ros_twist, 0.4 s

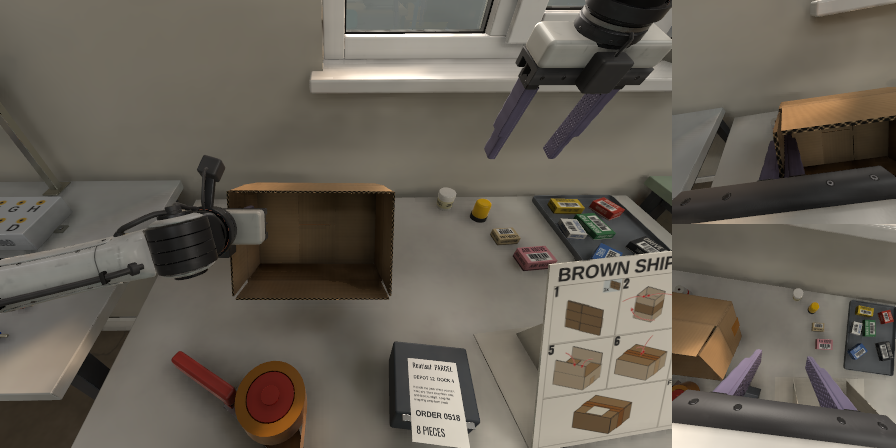R 571 -281 343, 26 1 -97, 2 -100 0, 80. L 602 171 188, 84 2 -55, 1 -100 -1, 3. Base. Head 0 43. Camera 153 0 576, 73 0 -68, 0 -100 0

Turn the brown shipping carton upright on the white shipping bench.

right_twist: {linear: {x: 0.000, y: 0.000, z: 0.000}, angular: {x: 0.00, y: 0.00, z: 0.00}}
right_gripper: {position: 0.080}
left_twist: {linear: {x: 0.029, y: -0.053, z: -0.028}, angular: {x: -0.01, y: 1.02, z: 0.01}}
left_gripper: {position: 0.001}
cmd_vel: {linear: {x: 0.000, y: 0.000}, angular: {z: 0.000}}
head: {pan: 0.00, tilt: 0.00}
